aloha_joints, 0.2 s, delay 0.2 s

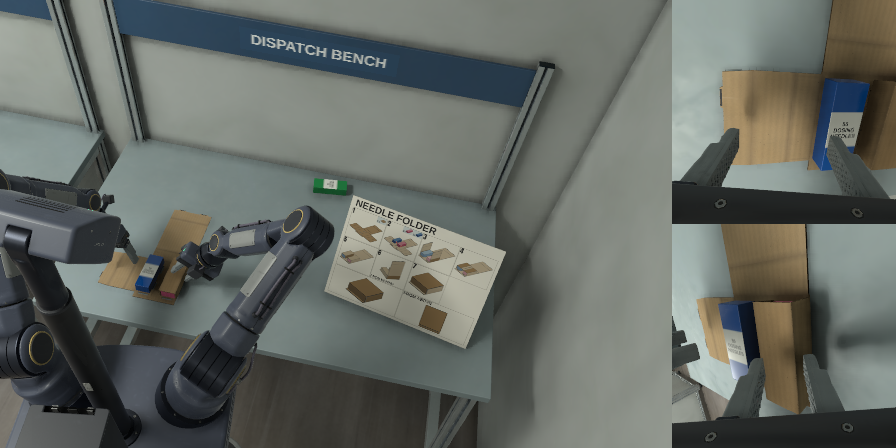R joints 24 51 32 115 -24 16 27, 433 -40 52, 10 61 -79, -13 -78 -62, 35. L joints -1 42 1 102 -11 39 1, 461 135 63, -4 -24 -97, -16 -96 24, 80. Torso joints 574. Base. Camera -514 -381 1462, 64 -4 -77, 3 -100 8
[-0.018, 0.725, 0.021, 1.786, -0.188, 0.683, 0.023, 0.73, 0.427, 0.883, 0.564, 1.998, -0.419, 0.277, 0.476, 0.32, 0.574, 0.000, 0.000, 0.000]

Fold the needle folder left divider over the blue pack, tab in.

[-0.182, 0.782, -0.141, 1.795, -0.330, 0.628, 0.189, 0.73, 0.435, 0.915, 0.558, 1.991, -0.426, 0.261, 0.463, 0.32, 0.574, 0.000, 0.000, 0.000]
